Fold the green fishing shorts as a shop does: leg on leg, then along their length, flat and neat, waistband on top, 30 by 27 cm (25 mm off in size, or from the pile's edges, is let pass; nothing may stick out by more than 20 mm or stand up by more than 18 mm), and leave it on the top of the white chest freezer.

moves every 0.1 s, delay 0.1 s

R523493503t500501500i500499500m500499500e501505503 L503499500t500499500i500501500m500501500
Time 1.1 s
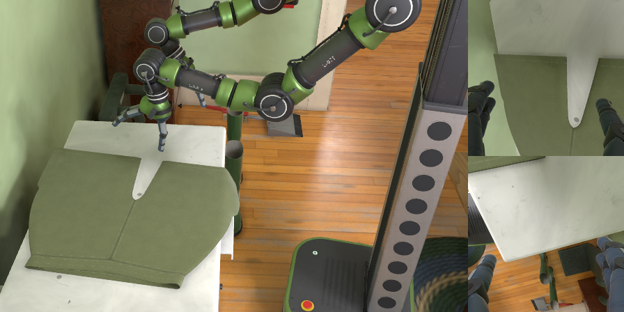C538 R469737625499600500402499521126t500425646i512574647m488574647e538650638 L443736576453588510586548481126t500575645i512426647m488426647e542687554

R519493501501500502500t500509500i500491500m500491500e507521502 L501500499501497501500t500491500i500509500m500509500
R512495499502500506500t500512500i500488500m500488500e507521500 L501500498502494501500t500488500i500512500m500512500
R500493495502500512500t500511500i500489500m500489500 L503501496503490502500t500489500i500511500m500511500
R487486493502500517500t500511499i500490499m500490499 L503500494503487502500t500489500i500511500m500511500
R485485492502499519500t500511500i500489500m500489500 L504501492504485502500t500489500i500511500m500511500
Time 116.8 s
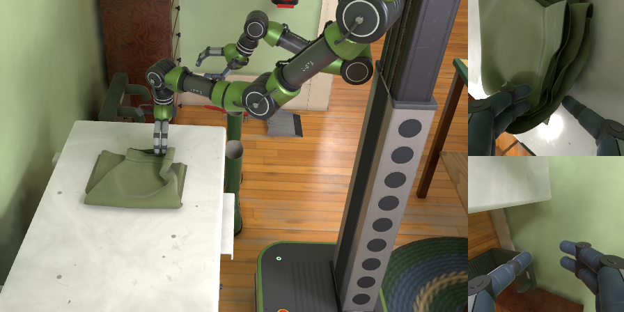C538 R486725656412547507453412504035t500473645i512526646m488525646e608708641 L457759588499581441501559581040t500529646i512472647m488472647e532693563

L512500501
L512500500
L512500500
L511499499
L512500499
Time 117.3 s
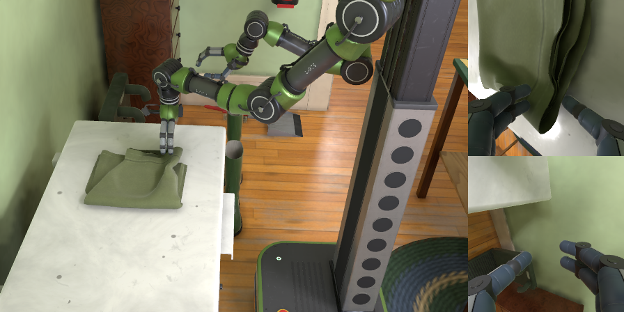C538 R486725656412547507453412504035t500473645i512526646m488525646e608708641 L462759589499581441501559581040t500529646i512472647m488472647e536695562

L512500499
L512499500
L512499499
L512499499
L512499499
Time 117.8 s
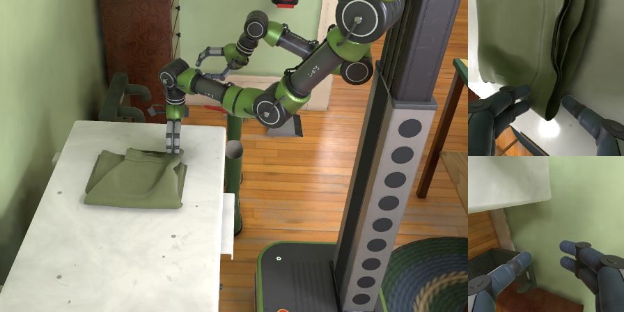C538 R486725656412547507453412504035t500473645i512526646m488525646e608708641 L466759589499581441501559581040t500529646i512472647m488472647e540698561

L513500498
L512500498
L509499499
L505499499
hold
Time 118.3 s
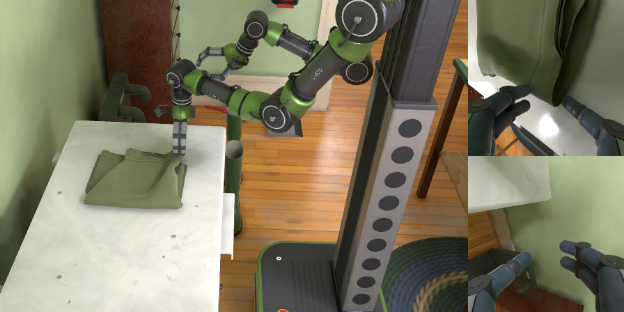C538 R486725656412547507453412504035t500473645i512526646m488525646e608708641 L471759589499581441501559581040t500529646i512472647m488472647e544701559

hold
hold
L498500500498500500500
L496499501497500500500
L494499502495500500500
L495499501495500500500
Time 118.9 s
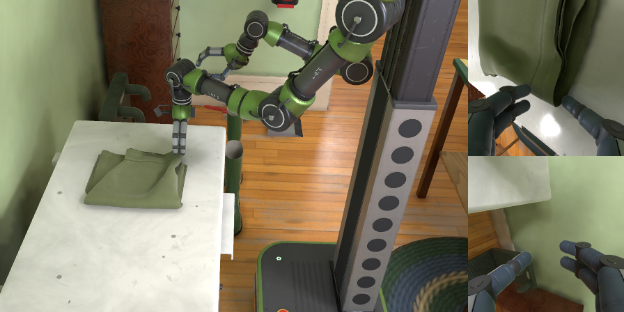C538 R486725656412547507453412504035t500473645i512526646m488525646e608708641 L470759589499579439501561579040t500529646i512472647m488472647e543700560

L495499501495500501500
L497500499495500501500
L498500499
L499499497497500500500
L500499496
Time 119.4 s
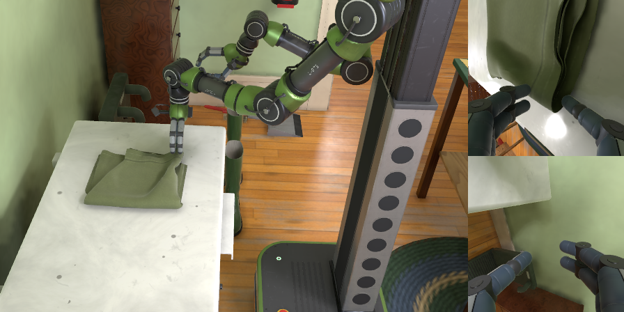C538 R486725656412547507453412504035t500473645i512526646m488525646e608708641 L468759589499575434501566575040t500529646i512472647m488472647e540697563

L500499494
L499499493
L499499491
L499499490
L499499488
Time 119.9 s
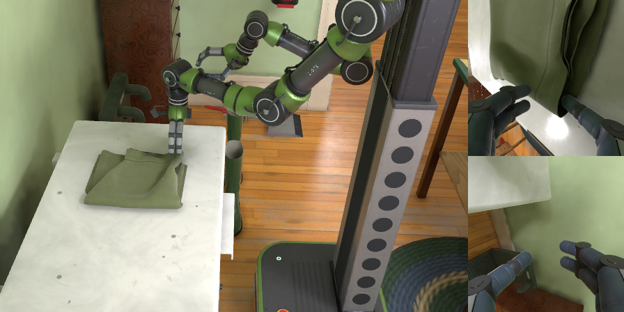C538 R486725656412547507453412504035t500473645i512526646m488525646e608708641 L468759586499574433501567574040t500529646i512472647m488472647e539697563

L499499488
L499499488
L500499491
hold
hold
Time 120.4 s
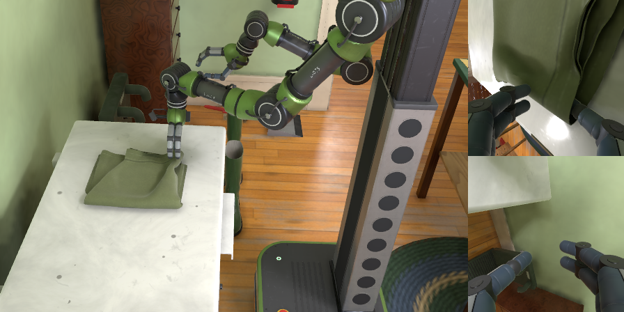C538 R486725656412547507453412504035t500473645i512526646m488525646e608708641 L467759582499574433501567574040t500529646i512472647m488472647e540699560

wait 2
Lt500494500i500505500m500505500
L501499500
L501499501t500494500i500505500m500505500
Lt500494500i500505500m500505500
L501500501t500494500i500505500m500505500
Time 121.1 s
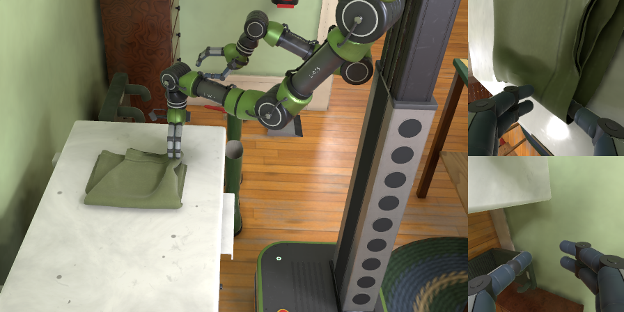C538 R486725656412547507453412504035t500473645i512526646m488525646e608708641 L467759582499574433501567574030t500524646i512477647m488477647e540699560

L501500501t500494500i500505500m500505500
L501500501t500494500i500505500m500505500
L501499501t500494500i500505500m500505500
L501499501t500494500i500505500m500505500
L501499501t500494500i500505500m500505500
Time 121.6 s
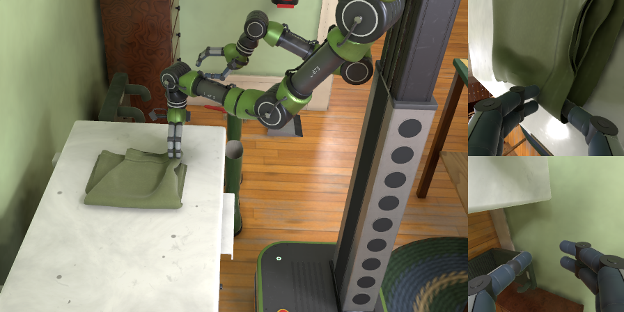C538 R486725656412547507453412504035t500473645i512526646m488525646e608708641 L467759583499574433501567574014t500515646i512484647m488484647e540698561

L502499501t500494500i500505500m500505500
L502499501t500494500i500505500m500506500
Lt500494500i500505500m500506500
L501500500t500493500i500505500m500506500
Lt500493499i500506500m500507499
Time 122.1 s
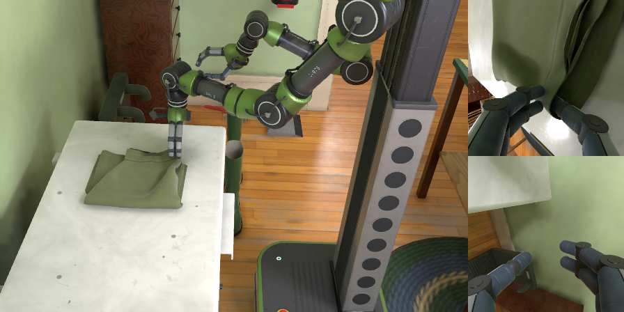C538 R486725656412547507453412504035t500473645i512526646m488525646e608708641 L468759584499574433501567574000t500508647i512490647m488490647e540698561

Li500506500m500508499
Lt500497498i500508499m500509498
Lt500494498i500504498m500505498
Lt500488495i500508496m500509496
Lt500481491i500512494m500512494
Lt500479489i500515493m500516492
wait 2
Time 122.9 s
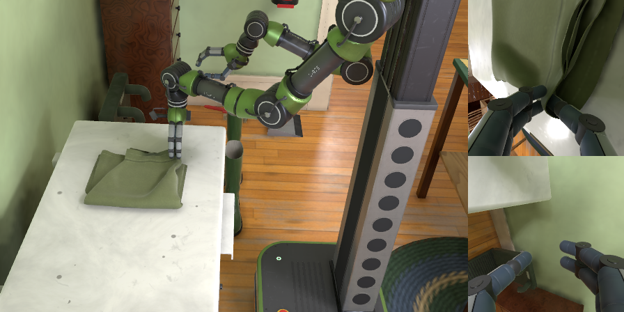C538 R486725656412547507453412504035t500473645i512526646m488525646e608708641 L468759584499574433501567574000t500506647i512493648m488492648e540698561

L502496501
L502493502
L503491504
L503492504
L503493505
L503494505
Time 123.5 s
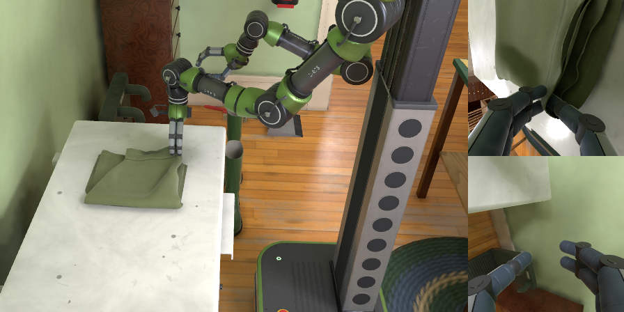C538 R486725656412547507453412504035t500473645i512526646m488525646e608708641 L468757585499574433501567574000t500506647i512493648m488492648e540698562

L504495506
L504496506
L504496506
L504497506
L505497506
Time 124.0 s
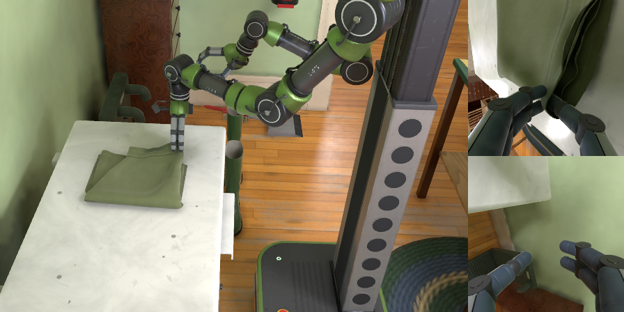C538 R486725656412547507453412504035t500473645i512526646m488525646e608708641 L469755588499574433501567574000t500506647i512493648m488492648e540698563

L505498506
hold
L502499502
hold
L501499500
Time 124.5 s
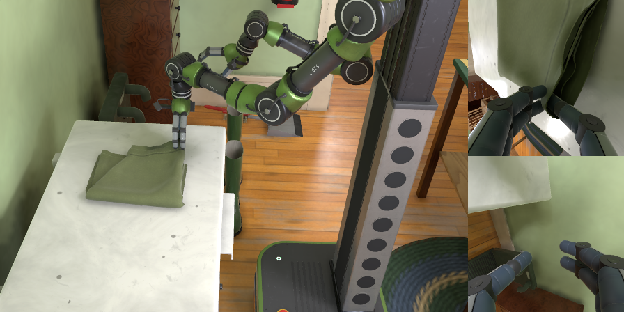C538 R486725656412547507453412504035t500473645i512526646m488525646e608708641 L470754590499574433501567574000t500506647i512493648m488492648e541698564

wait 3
L502499502
L502499504
L502499507
L502500507
L503500507
L503500506
